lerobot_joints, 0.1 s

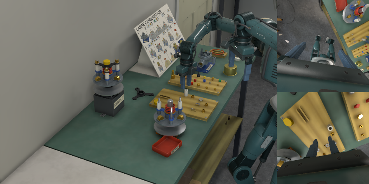R joints 76 74 -85 118 -97 84 -73, 379 -325 103, 0 1 -100, -89 -46 0, 34. L joints 133 32 -95 106 130 -97 76, 340 93 393, 0 0 -100, 0 -100 0, 110. Torso joints 430. Base. Camera 1136 1393 1198, -24 -82 -52, -96 29 -2
{"right_j1.pos": 76.0, "right_j2.pos": 73.9, "right_j3.pos": -84.8, "right_j4.pos": 118.4, "right_j5.pos": -97.1, "right_j6.pos": 84.3, "right_j7.pos": -72.9, "right_grip.pos": 31, "left_j1.pos": 132.9, "left_j2.pos": 32.0, "left_j3.pos": -94.6, "left_j4.pos": 106.5, "left_j5.pos": 130.1, "left_j6.pos": -97.1, "left_j7.pos": 75.6, "left_grip.pos": 100, "t1.pos": 430.2, "forward.pos": 0.0, "left.pos": 0.0, "turn_left.pos": 0.0}

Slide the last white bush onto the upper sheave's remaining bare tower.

{"right_j1.pos": 73.3, "right_j2.pos": 79.2, "right_j3.pos": -85.7, "right_j4.pos": 119.0, "right_j5.pos": -98.4, "right_j6.pos": 80.7, "right_j7.pos": -73.2, "right_grip.pos": 31, "left_j1.pos": 132.9, "left_j2.pos": 32.1, "left_j3.pos": -94.6, "left_j4.pos": 106.5, "left_j5.pos": 130.1, "left_j6.pos": -97.1, "left_j7.pos": 75.5, "left_grip.pos": 100, "t1.pos": 430.2, "forward.pos": 0.2, "left.pos": 0.1, "turn_left.pos": 0.0}
